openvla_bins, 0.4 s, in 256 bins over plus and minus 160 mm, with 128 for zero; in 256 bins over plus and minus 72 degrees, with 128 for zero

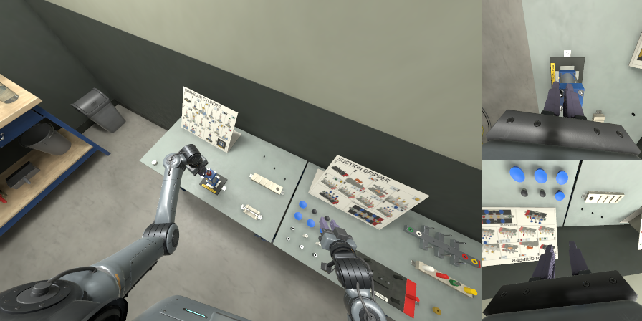R 343 246 634, 18 -30 94, -97 -23 12, 30. L -214 65 883, 1 44 90, 65 -68 33, 13. Base. Head 15 64. Camera 992, 0 -44 -90

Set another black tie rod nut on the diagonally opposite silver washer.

128 128 128 128 128 128 81 127 136 125 128 88 46 35 128 128 128 128 128
